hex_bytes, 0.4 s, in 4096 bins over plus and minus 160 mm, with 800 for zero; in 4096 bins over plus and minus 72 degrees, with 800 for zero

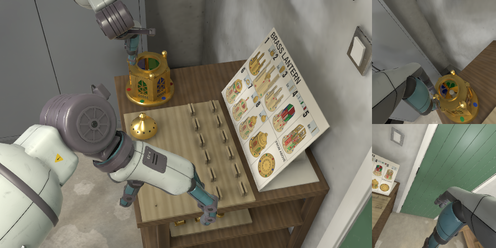R -22 681 405, 0 100 -1, 99 0 -13, 119, tips 21 -14 152, 30 130 154, 6 130 155. L -152 936 1105, 0 100 0, -2 0 -100, 5, tips 21 -39 153, 24 -73 155, 8 -55 82. Base. Camera 1109, 1 75 66, 100 -2 0

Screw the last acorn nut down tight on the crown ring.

8008008008008008000008008008008008008008008008007045EE86080180A7E6FFF800800800800800800800800800800800800
